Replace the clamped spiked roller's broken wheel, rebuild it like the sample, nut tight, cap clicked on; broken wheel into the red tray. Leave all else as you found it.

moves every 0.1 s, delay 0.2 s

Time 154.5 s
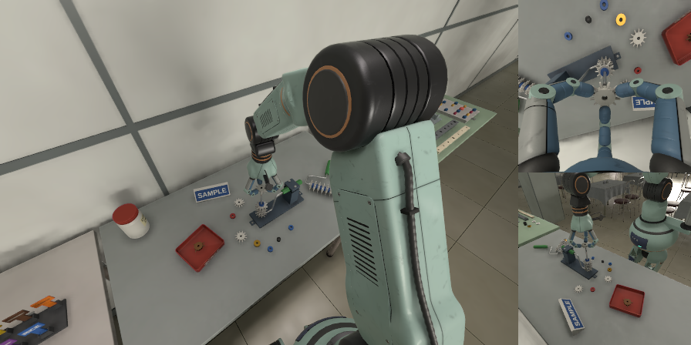C547 R503642364500600500405500530034t500475632i522513632m479513632e529526301

hold
hold
R500502500
R500504500
R500506500
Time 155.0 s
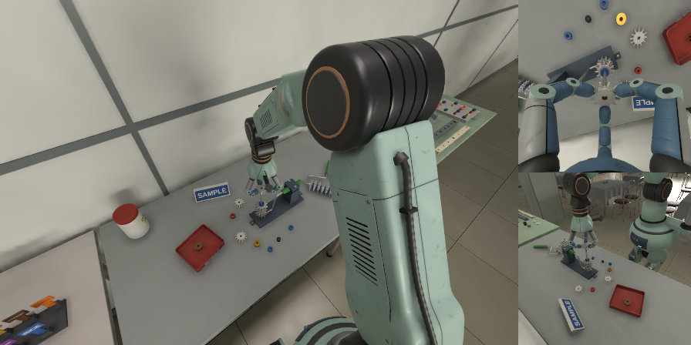C547 R503643364500600500405500530034t500475632i522513632m479513632e529526301

R500506500
R500507500
R500508500
R500513500
R500515500
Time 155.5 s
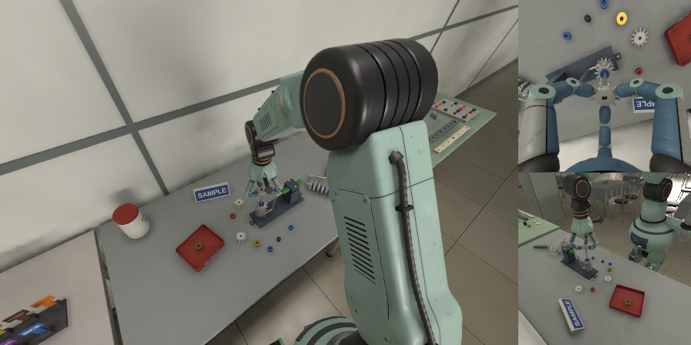C547 R503645364500600500405500530034t500475632i522513632m479513632e529527303

R500521500
R500526500
R500526500
R500522500
R500515500
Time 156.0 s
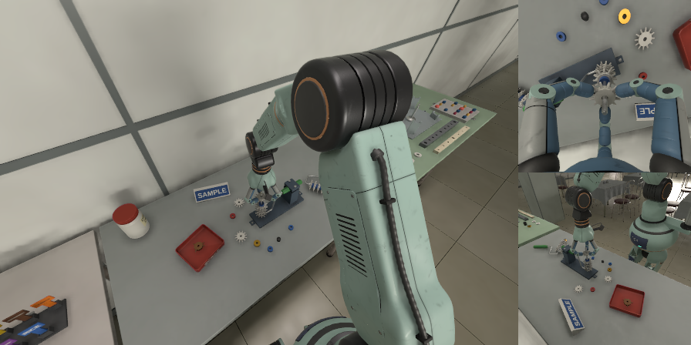C547 R503655364500600500405500530034t500475632i522513632m479513632e527531307

R500509500i493496497
Rt500503499i496498498m504497498
R500501500t500497501i502501501m497501501
Rt500492502i506504502m493504502
Rt500491502i507504502m492504502
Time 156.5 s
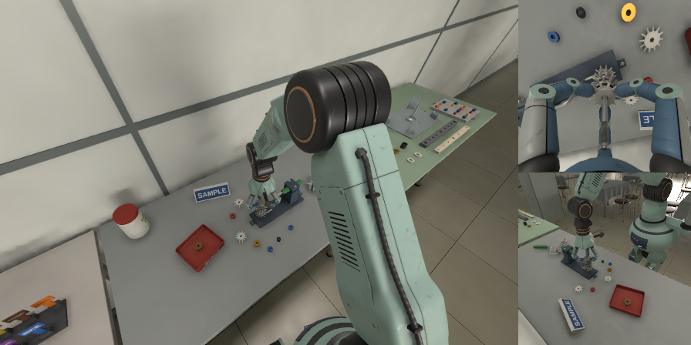C547 R503662364500600500405500530034t500475632i522513632m479513632e525535311

Ri506504502m493504502
Rt500498501i503502501m497501501
hold
Rt500501500
hold
